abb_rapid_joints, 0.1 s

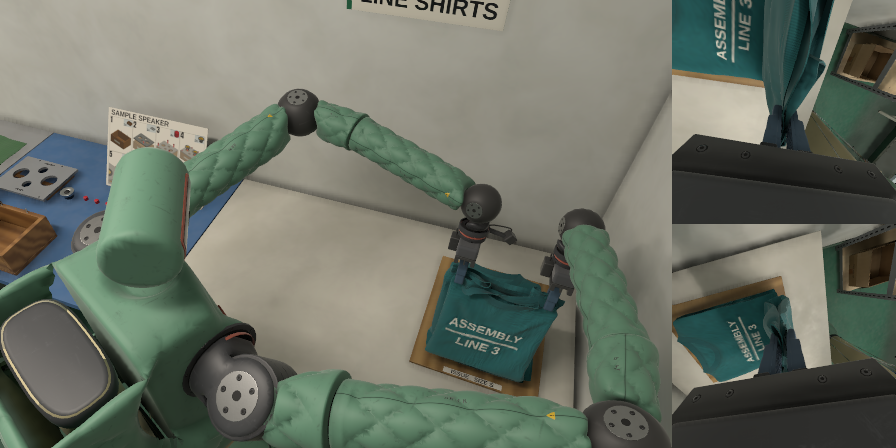R joints 120 60 -125 98 105 -94 -81, 740 -491 1101, -22 -9 -97, -90 -37 24, 9. L joints 102 1 -98 87 -65 79 14, 659 -298 1103, -22 -9 -97, -90 -37 24, 8. Torso joints 708. Base. Camera -92 -608 2059, 50 49 -72, 70 -72 0
T_ROB_R: MoveAbsJ [120.4,60.3,-124.9,97.9,105.4,-93.5,-80.6], vmax, fine, tool0;
T_ROB_R: g_MoveTo 8.8;
T_ROB_L: MoveAbsJ [101.9,1.2,-98.0,86.5,-64.8,79.3,14.3], vmax, fine, tool0;
T_ROB_L: g_MoveTo 8.5;
Set_torso [708.4];
Set_base [0.0,0.0,0.0];

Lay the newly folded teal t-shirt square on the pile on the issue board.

T_ROB_R: MoveAbsJ [118.5,56.9,-125.3,94.6,106.1,-93.2,-81.0], vmax, fine, tool0;
T_ROB_R: g_MoveTo 5.8;
T_ROB_L: MoveAbsJ [100.4,2.0,-98.1,84.3,-64.5,79.8,11.3], vmax, fine, tool0;
T_ROB_L: g_MoveTo 4.1;
Set_base [0.2,-0.1,0.0];
